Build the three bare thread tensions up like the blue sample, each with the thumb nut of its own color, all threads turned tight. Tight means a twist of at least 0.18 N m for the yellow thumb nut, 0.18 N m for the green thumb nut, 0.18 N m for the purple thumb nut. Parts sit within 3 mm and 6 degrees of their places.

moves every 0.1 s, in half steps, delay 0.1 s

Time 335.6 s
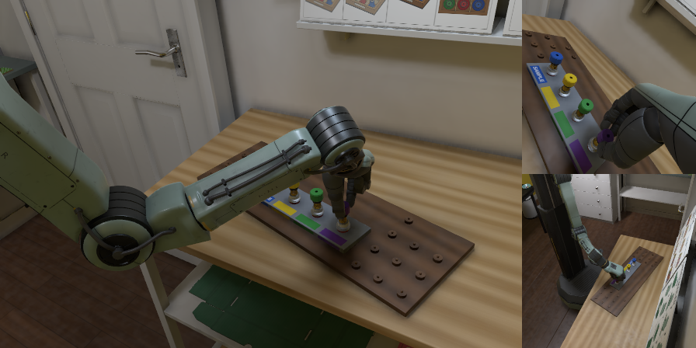C535 R522646425500600500542500591019t519537648i531574650m508575650r486549572e433608375

R500500500499566498500t501517495r500501497
R500500500500566500500
R500500500500564500500r500501498
R500500500499564498500
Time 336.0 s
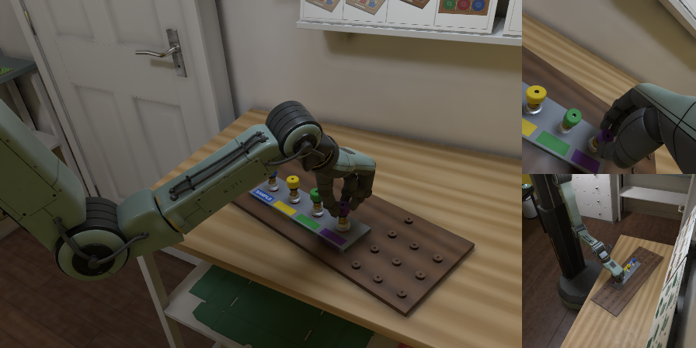C535 R522646425499600500582500557018t519537648i531574649m508575650r486551569e422611376

R500500500499564498500
R500500500500564500500
R500500500500566500500
R500500500498566501500
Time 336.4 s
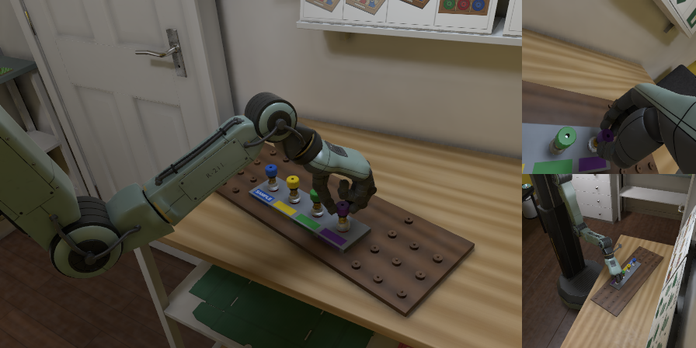C535 R522646425500600501599500513019t519537648i531574649m508575649r486551567e419612378

R500500500498568501500
R500500500500572500500
R500500500500574500500
R500500500498576501500
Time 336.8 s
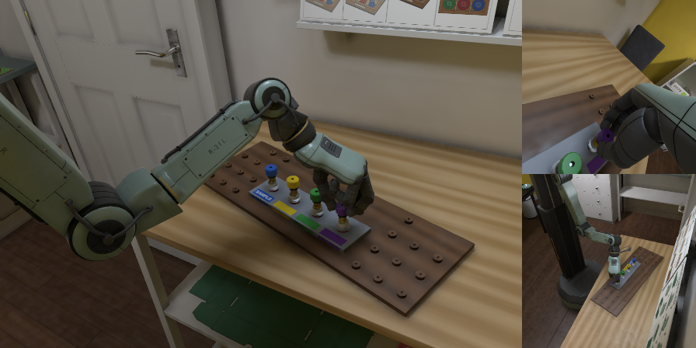C535 R522646425500600501592500461018t519537648i530574649m508575649r486551567e423609385

R500500500498580501500
R500500500498582501500
R500500500500582500500t500518495i499492498
R500500500500570500500
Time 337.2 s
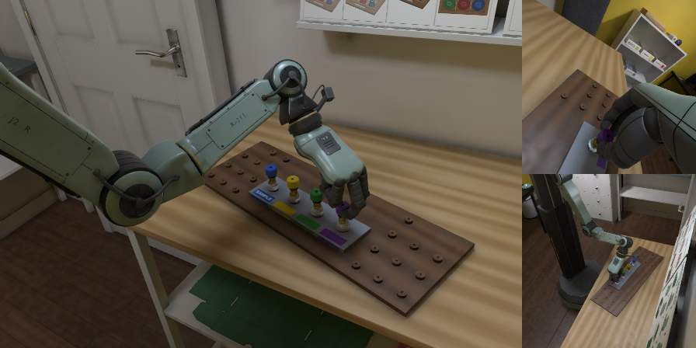C535 R522646425500600500554500416018t520537648i531574649m508574649r486551567e435602397

R499498498498540501500
hold
R499500498
hold
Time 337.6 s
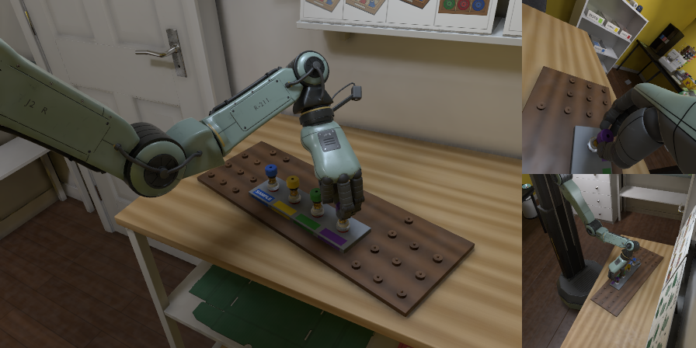C535 R522646425500600499523499403018t519536649i531574650m508574649r486551567e442596402

Rt500512497i499495499m499494498
Rt500503500i500499500m500499500
Rt500499500i500501500m500501500
R499500498501496502500
Ri500501500m500501500
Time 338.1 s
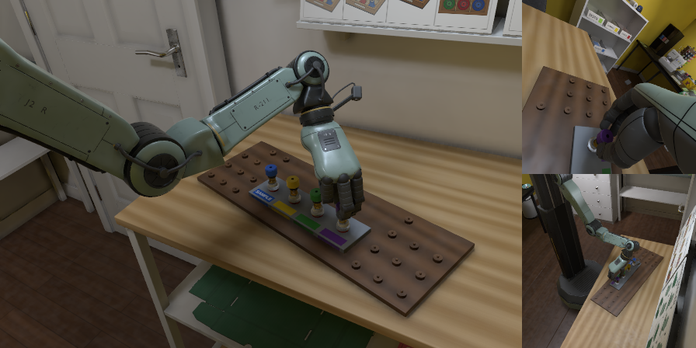C535 R522646425500600500523500403022t519534649i531575650m508576650r486551567e443595403

R500500500502496499500t500500499i500501500m500501500
R500500500502486499500t500497500i500504500m500503500
R500500500500458500500t500497500
R500500500500432500500m500503500r500500501
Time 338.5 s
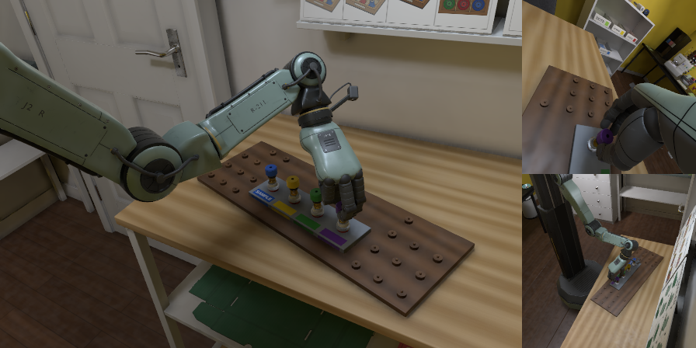C535 R522646425499600500533501405026t519533649i531578650m508578650r486551567e441597401

R498500501500420500500t500499500r500498506
R499500498501416497500t500501500r500499506
R500500500501416497500r500499507
R500500500502422499500i499501500r500499506
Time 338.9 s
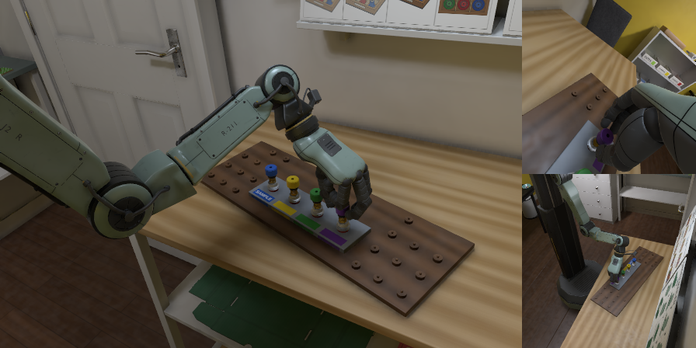C535 R522646425499600500581500441029t519532649i531579650m508580650r486550573e429606392

R500500500502426499500r500499505
R501500497502430499500
R500500500502432499500
R500498500502434499500r500500501
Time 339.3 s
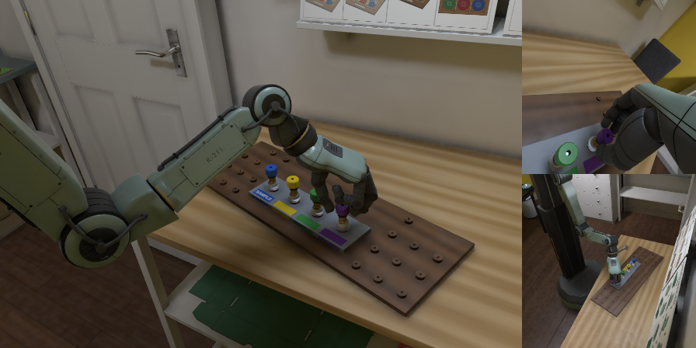C535 R522646425499600499600501492029t519532649i530580650m508580650r486549579e421611382

R502498499502436499500
R502500499503436501500
R500500500503436501500
R500500500502436499500
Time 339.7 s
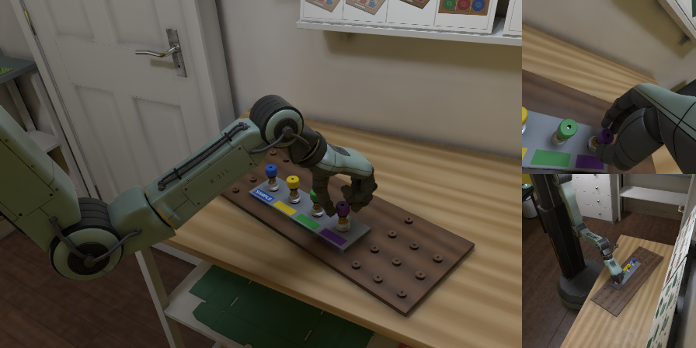C535 R522646425500600500589500546029t519532649i530580650m508580650r486549580e421612376

R502500499500436500500
R502500499501434502500
R502500499501432502500
R502500499501430502500
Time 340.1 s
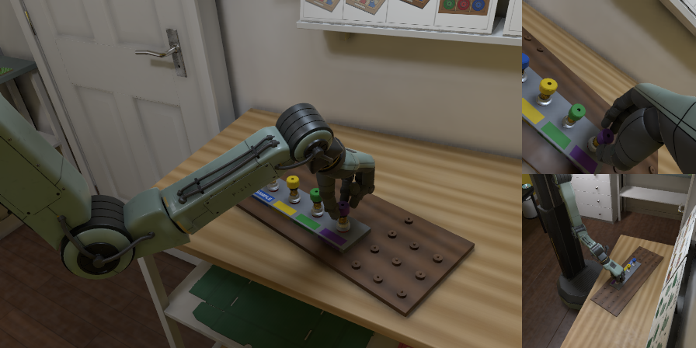C535 R522646425500600500555500583029t519532649i530580650m508580650r486549580e429609375

R500498500501426502500
R500498500501422502500
R502500499501420502500
R503500501500418500500
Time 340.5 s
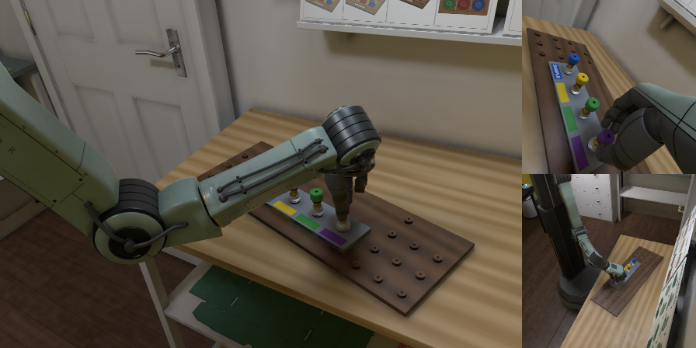C535 R522646425501600500508500600029t519532649i530580650m508580650r486549580e440604376

R501498502498416501500
R500498500498416501500t500501500m500499500
R500498500499442503500t500504500i500496500m500496500
R500498500499476503500t500505500i500495500m500495500
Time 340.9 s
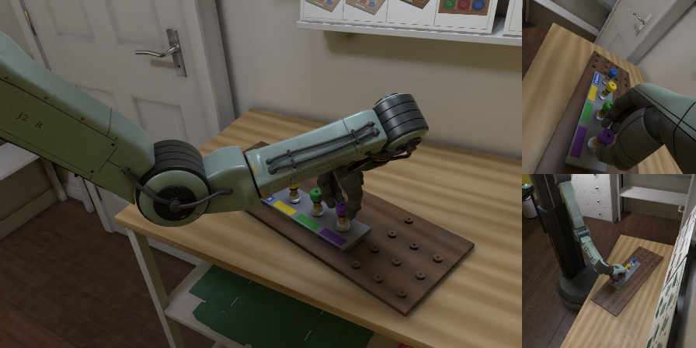C535 R522646425501600500449500586028t519533649i530580650m508579650r486549580e457593380

Rt500505500i500495500m500495500
R500500500500502500500t500499500i500495500m500499500
R500500500500504500500t501505498i500498499m500497498
R500500500500506500500t501513496i499495498m499494497r500500497
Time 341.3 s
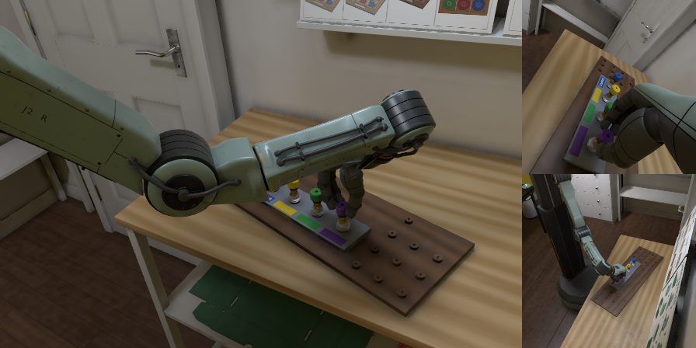C535 R522646425500600500446500584022t519534649i531575650m508576650r486549580e460590381

R500500500500528500500t502517495i499494498m499493497
R500500500500560500500t501514496i499495498m500494498r500500496
R497498499499580498500i499494498r500500497
R497498499499584498500t501515496i499493498m500494498r500500497
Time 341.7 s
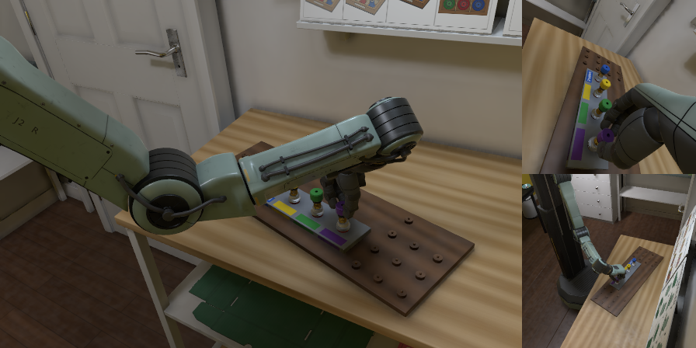C535 R522646425500600500474500597019t519537648i531575650m508575649r486549576e454595379

R498500501500584500500t503517496i499492498m499492497r500501497
R500500500502580499500t503518495r500501497
R500498500501576497500r500501497
R498500501499574498500t503517495m500492497r500501497
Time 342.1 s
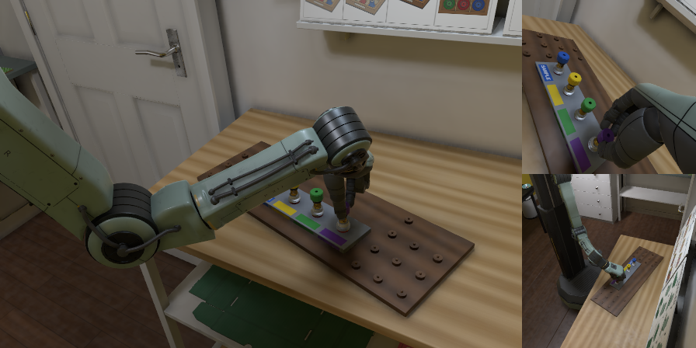C535 R522646425500600500535500594018t519538648i531575650m507575649r486550572e437606375

R501500502500570500500
R501500502500566500500i498491497r500501497
R500500500499566498500
R500500500499564498500
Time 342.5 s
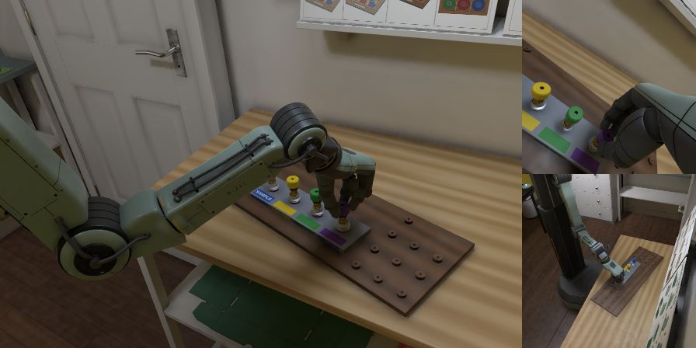C535 R522646425500600500578500563018t519537648i531575650m508575649r486551568e424611375

R500500500500564500500
R500498500500564500500
R500500500500564500500
R500500500500564500500
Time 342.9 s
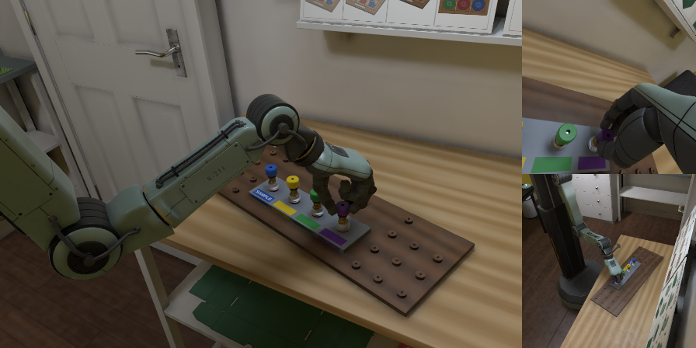C535 R522646425500600501599500513018t519537648i531575650m508575649r486551567e419612378

R500498500498564501500
R500500500498568501500
R502500499498574501500
R502500499500576500500
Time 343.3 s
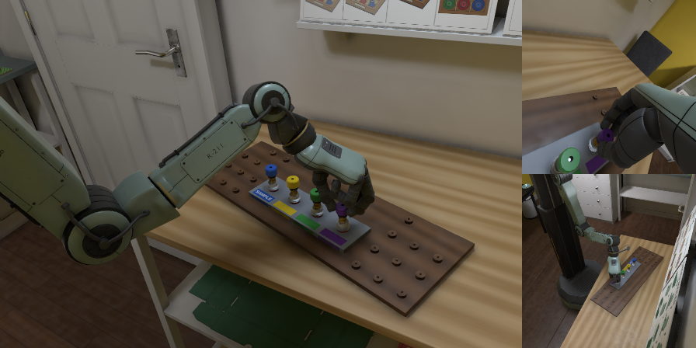C535 R522646425500600501593501462018t519537648i531575650m508575649r486551567e423609385

R500500500500578500500
R502500499498582501500
R502500499498584501500
R502498499498582501500
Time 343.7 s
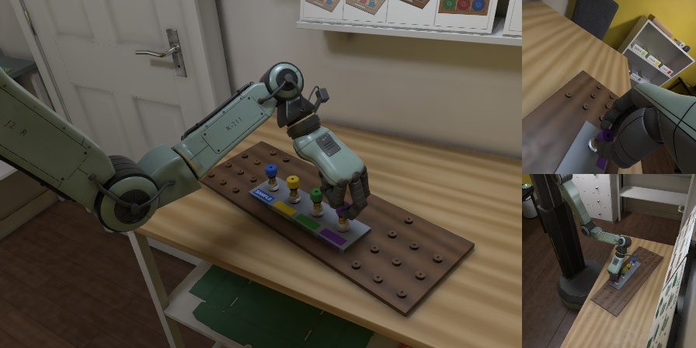C535 R522647425500600501560500420018t519537648i530575649m508574649r486551567e431604394

R501498497499570503500
R501498497499540503500
R499498498
hold
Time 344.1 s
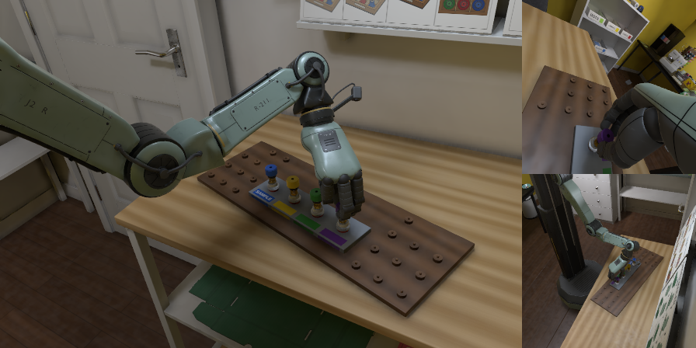C535 R522646425500600500523500403018t519537648i530575649m508574649r486551567e443595403

hold
Rt502512497i499495499m500496499
R499500498502498499500t500503500i500499500m500499500
Rt500499500i500501500m500501500
R499500498500496500500
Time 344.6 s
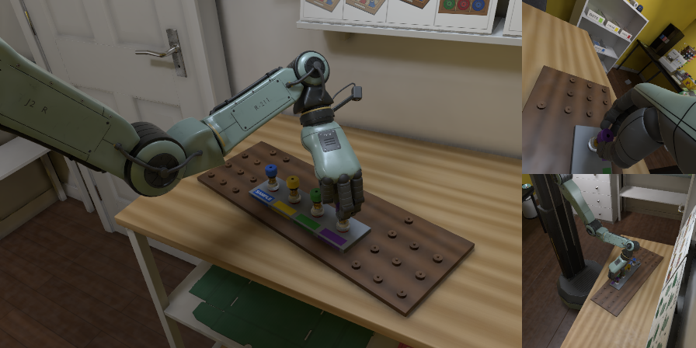C535 R522646425500600500523500403020t519536649i531575650m508575650r486551567e442596402

Rt500500499m500501499
R500500500501490502500t500500499i500501500m500501500
R500500500501464502500t500498500i500503500m500503500
R500500500500434500500
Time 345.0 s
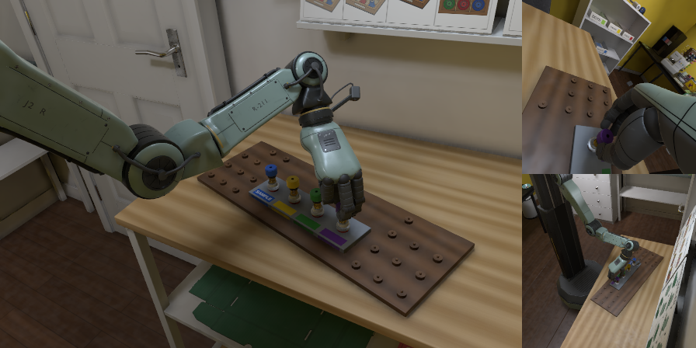C535 R522646425500600500527500404023t520534648i531577650m508576649r486551567e442596402

R497500499502420499500i500501500
R497500499502418499500m500501500r500499503
R500500500501418497500i500501500m500501500r500499506
R502500499501422497500r500499506
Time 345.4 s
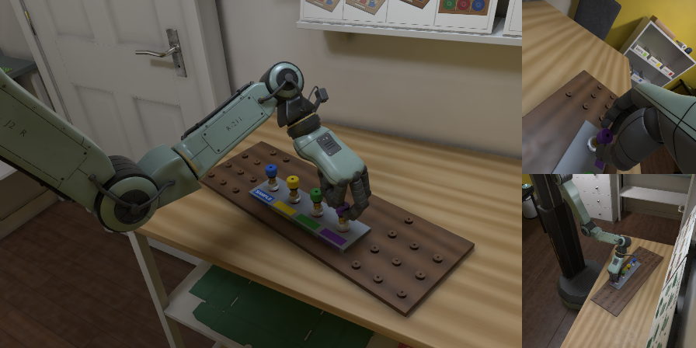C535 R522646425499600500573501432027t520532649i531579650m508579649r486551568e430605392

R499500498502426499500m500501500r500499507
R500500500502428499500r500499506
R500500500502430499500r500499505
R500500500502434499500
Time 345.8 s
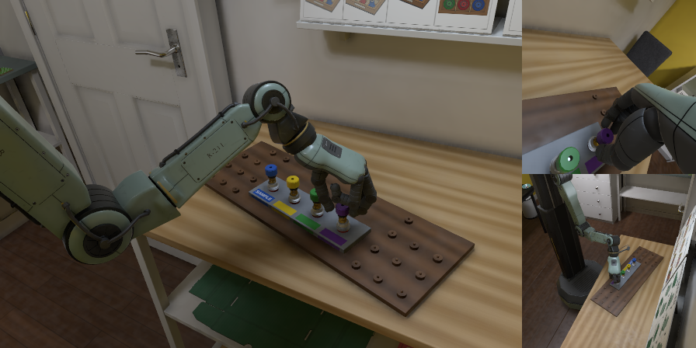C535 R522646425500600500598500483028t519532649i531580650m508580649r486549577e421611382

R500500500502434499500
R502500499502434499500
R502500499502436499500
R500500500501438502500
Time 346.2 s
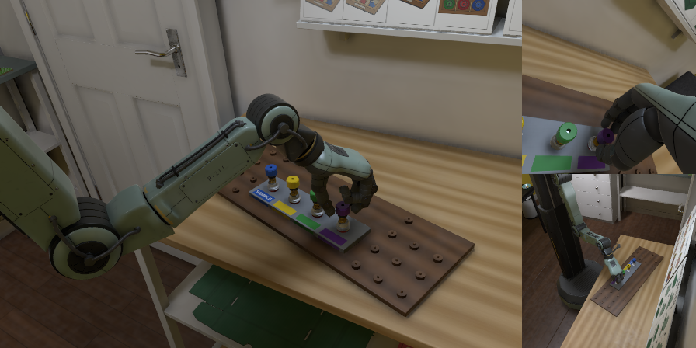C535 R522646425500600499595500532029t519532649i531580650m508580649r486549580e419612377

R500500500501436502500
R502500499501434502500
R502498499503432501500
R500498500501430502500
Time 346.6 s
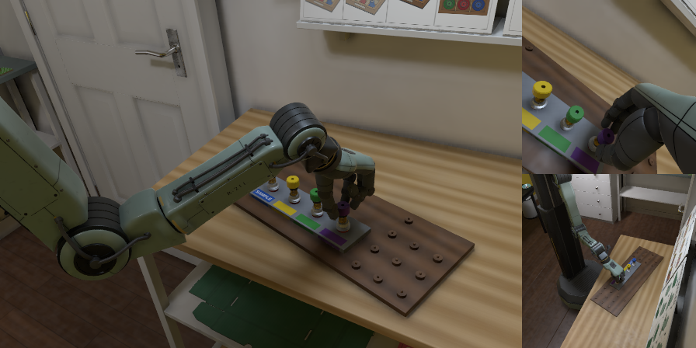C535 R522647425500600499568500573029t519532649i531580650m508580649r486549580e426610375

R500500500500426500500
R503500501500424500500
R502500499501420502500
R500498500499418503500
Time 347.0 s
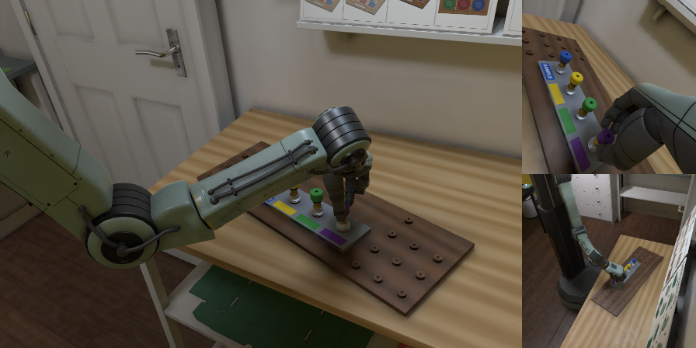C535 R522647425501600500519500598029t519532649i531580650m508580649r486549580e439605376

R500498500499416503500
R501498502498414501500
R501498502500432500500t500503500i500498500m500498500
R500498500501466502500t500505500i500496500m500496500
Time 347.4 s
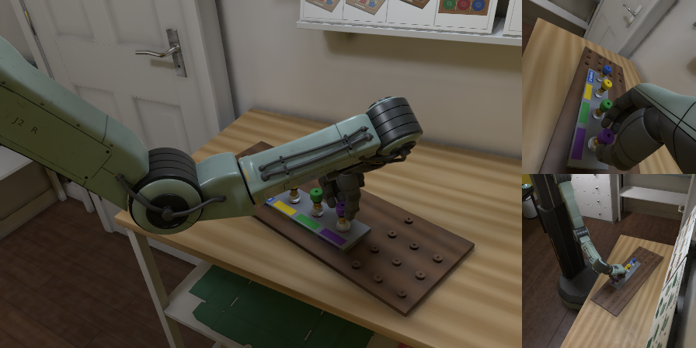C535 R522647425501600500457500590029t519532649i531580650m508580649r486549580e456593380

R499500498498492501500t500505500i500496500
R499500498498502501500t499500500i500496500m500496500
Rt500499500i500495500m500501500
R500500500500504500500t501507498i500498499m500498499r500500499
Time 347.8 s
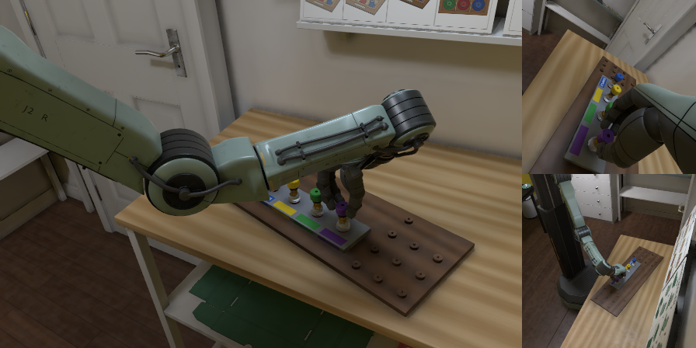C535 R522646425500600500444500583022t519535649i531576650m508576650r486549580e461589382

R500500500500520500500t502514496i499496498m500495498r500500497
R500500500500552500500t502515496i499495498m500494498r500500496
R498500501500576500500t502513497
R497498499500584500500t501514496i499493498r500500497
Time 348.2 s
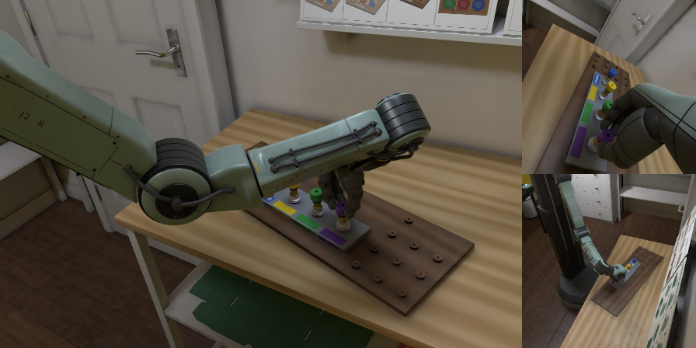C535 R523647425500600500461500592019t519537648i531575649m508576649r486549577e456594380

R498500501500584500500t501516496i498492498m500493498r500500497
R498500501499582498500t502517495i498491497m500492497r500501497
R498500501501578497500r500501497
R500500500501574497500r500501497
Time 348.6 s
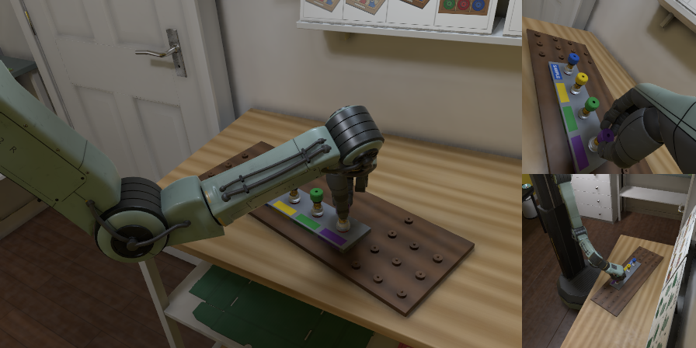C535 R522646425499600500530500595018t518537648i530575649m508576649r486549572e434607375

R500500500500572500500t503518495i499492498r500501497
R501500502500568500500
R500500500499566498500r500501498
R500500500499564498500
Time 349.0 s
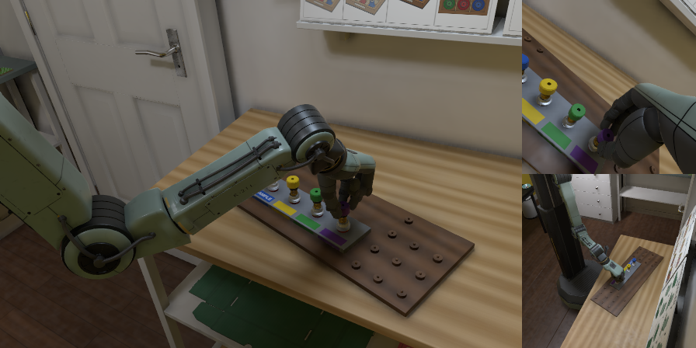C535 R522646425499600500575500567018t519537648i531575650m508575649r486551569e423611375

R501500502500564500500
R501500502500564500500
R500500500500564500500
R500500500498564501500
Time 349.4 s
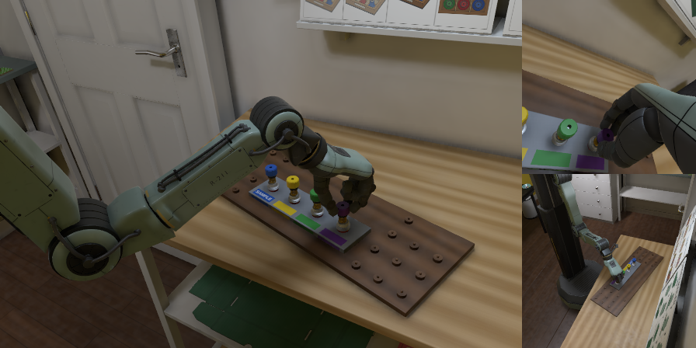C535 R522646425500600501597500524018t519538648i531575650m508575649r486551568e419612378

R501500502498564501500
R500500500499566498500
R502500499499570498500
R502500499498572501500
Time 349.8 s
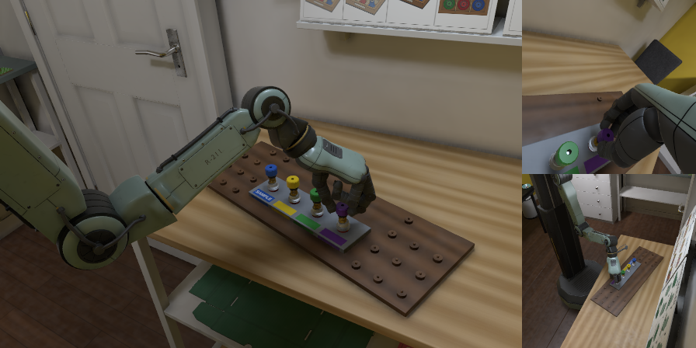C535 R522647425500600501598500481018t519538648i531575650m508575649r486551568e421611382

R502500499499576503500
R502500499499582503500
R502500499498584501500
R502500499498584501500
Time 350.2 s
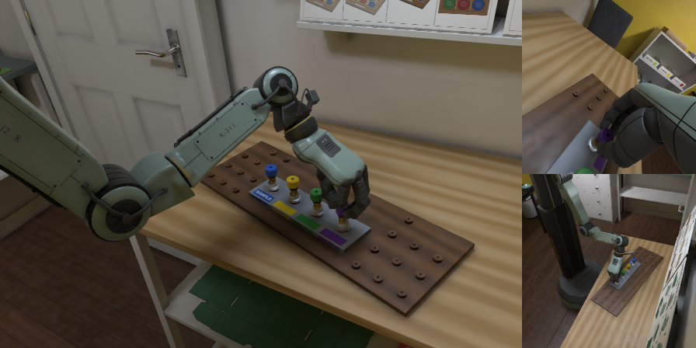C535 R522647425500600501571500430018t519537649i531575650m508575649r486551568e430605392

R502500499499580503500
R501500497499554503500
hold
hold
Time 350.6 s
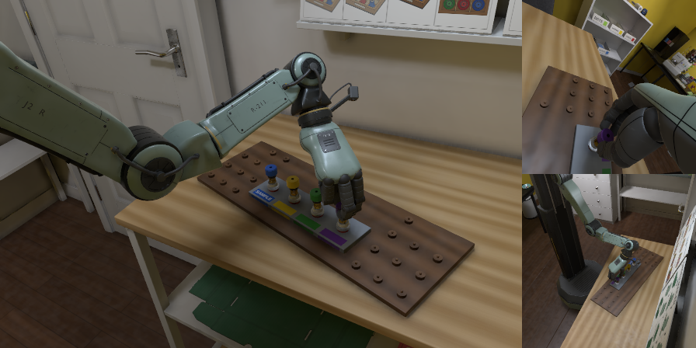C535 R522647425500600500525500403018t519537649i531574650m508575649r486551568e442596402

Rt502515496i499494498m499494498
Rt501506498i499497499m500497499
R501500497501498502500t499500500i500501500m501500500
Rt500499500m500501500
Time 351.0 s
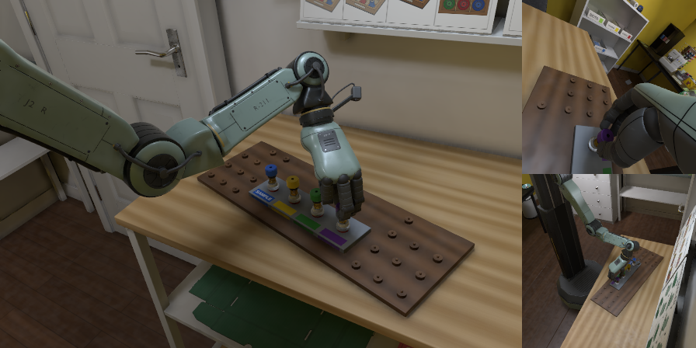C535 R522647425500600500523500403019t519537649i531575650m508575649r486551568e442596402

R499500498500496500500i500501500
R500500500500490500500i500501500m500502500
R500502500500462500500t500499500i500503500m500503500
R500502500500434500500t500498500i500503500m500503500
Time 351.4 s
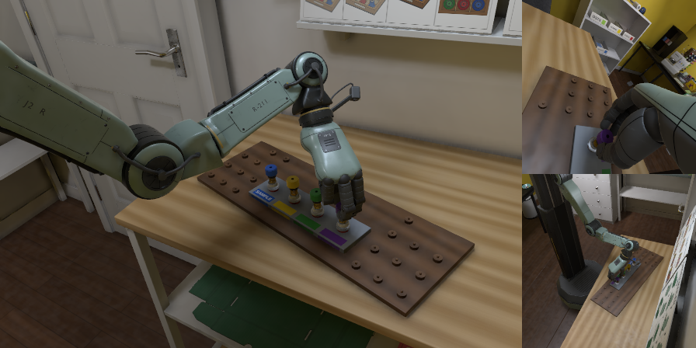C535 R522646425500600500527500404023t519534649i531576650m508577649r486551568e442596402

R497500499500420500500t500497499
R497498499502416499500
R497500499502418499500t500499500i500501500r500499503
R499500498500422500500r500499506
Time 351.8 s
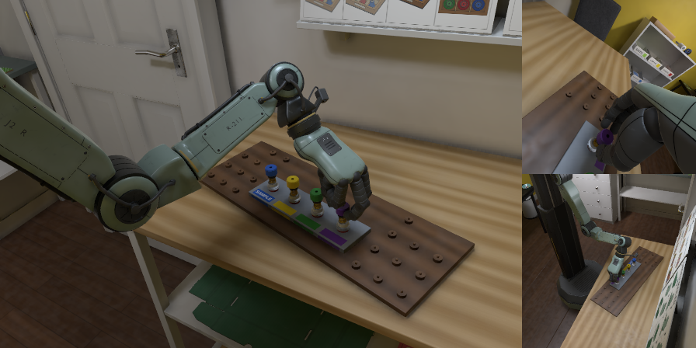C535 R522646425499600500574500432028t519532648i531579650m508579649r486551568e430606392

R500500500502424499500t500501500i500501500r500499506
R500500500502428499500m500501500r500499506
R500500500502432499500r500499505
R500500500502432499500r500499504
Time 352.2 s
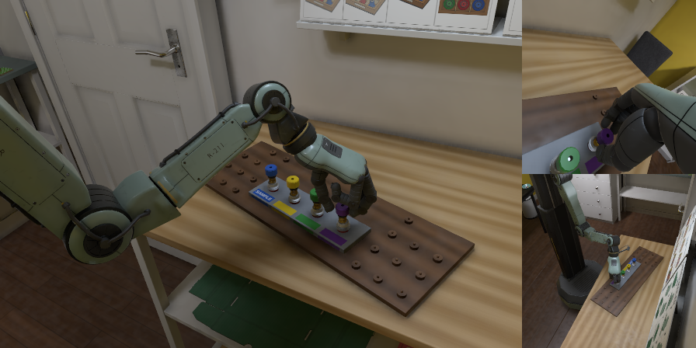C535 R522646425499600499599501489029t519532648i531580650m508580649r486549576e420611381

R500500500502434499500
R500500500502436499500
R500500500503436501500r500500501
R502500499503436501500
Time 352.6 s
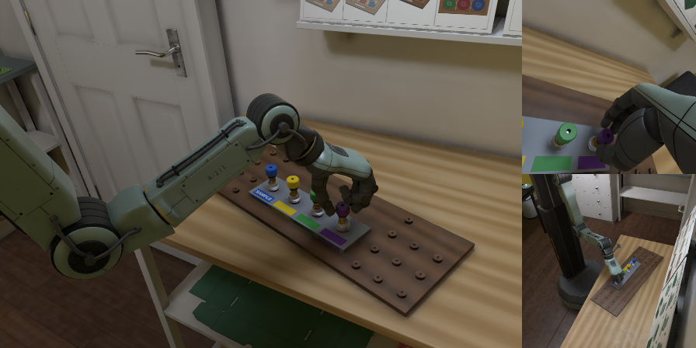C535 R522647425500600499595500532029t519532648i531580650m508580649r486549579e419612377

R502500499502434499500
R500500500500434500500
R500498500501434502500
R502498499501430502500
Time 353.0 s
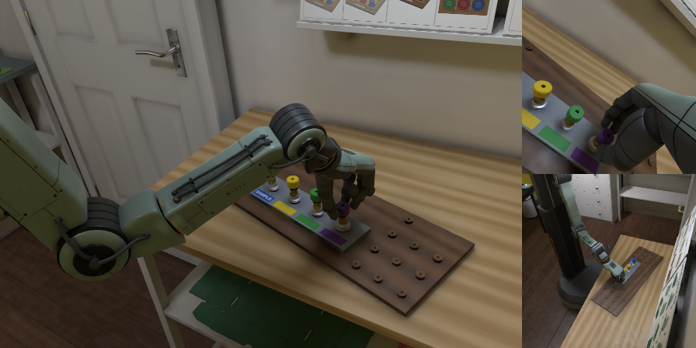C535 R522647425501600499568500573029t519532648i531580650m508580649r486549580e425610375

R502500499501428502500
R502500499501424502500
R500500500501420502500
R501498502501418502500
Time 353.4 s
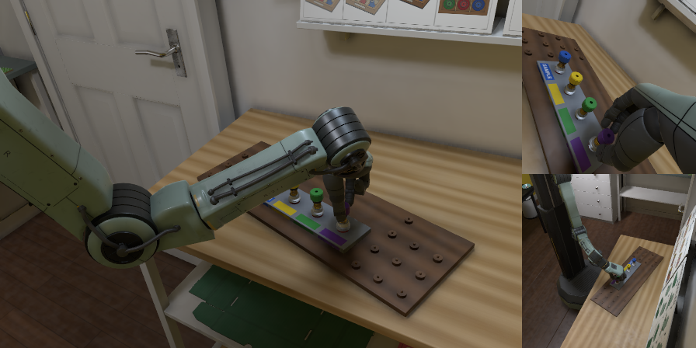C535 R522647425500600500520500598029t519532648i531580650m508580649r486549580e439605375

R501498502500416500500
R500498500498422501500
R500498500499452503500
hold
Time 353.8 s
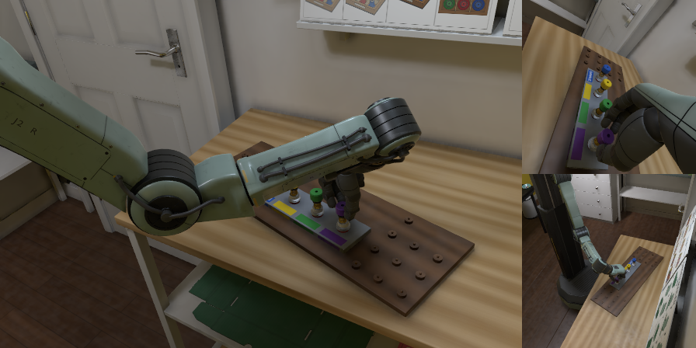C535 R522647425501600500459500591029t519532648i531580650m508580649r486549580e456594380

R499498498500498500500
Ri500499500m500499500
R500500500t500504500i500495500m500496500
hold
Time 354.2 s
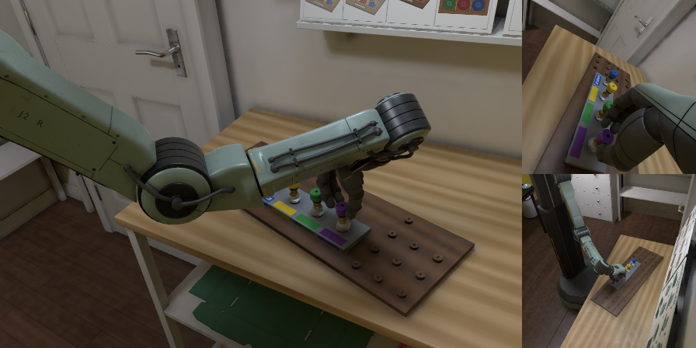C535 R522646425500600501452500588028t519532648i531579650m508580649r486549580e458592380

Ri500495500m500496500
Rt500498500i499500500m500496500
Rt501504499i499498499m500498499
Rt502516496i499492498m499494498r500500497
Rt502521494i499489497m499491496r500500496
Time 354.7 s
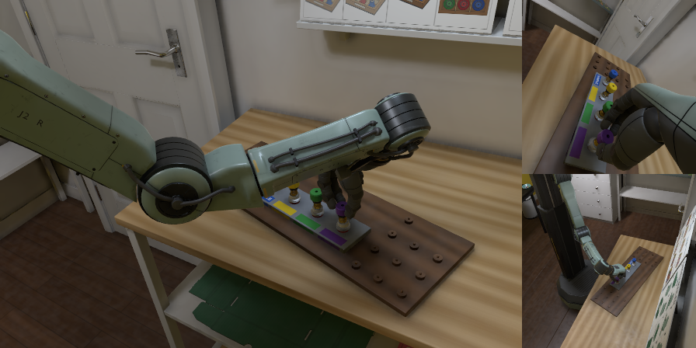C535 R522646425500600500453500588021t519535648i530575650m508576650r486549580e458592380

R500500500500506500500
R500500500500536500500t501520494i498489496m500490496r500500497
R500500500500568500500r500500497
R498500501500584500500t503522493i498488496m500490496r500500497
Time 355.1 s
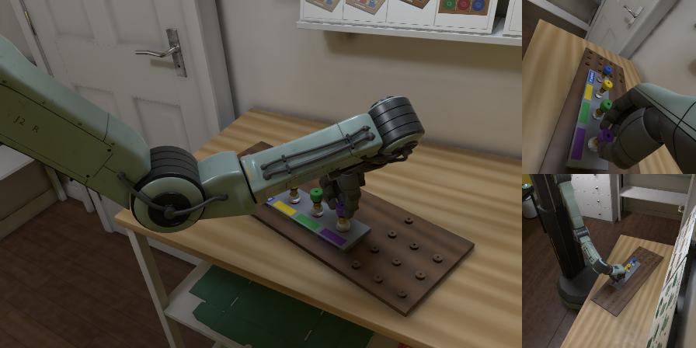C535 R522647425500600500470500595018t519537648i531574650m508575649r486549575e455594379

R500500500500586500500t504525492i498487496m499488495r500501497
R500500500500582500500t505528490i497486495m499487494r500501497
R500500500499578498500r500501497
R500500500499574498500r500501497
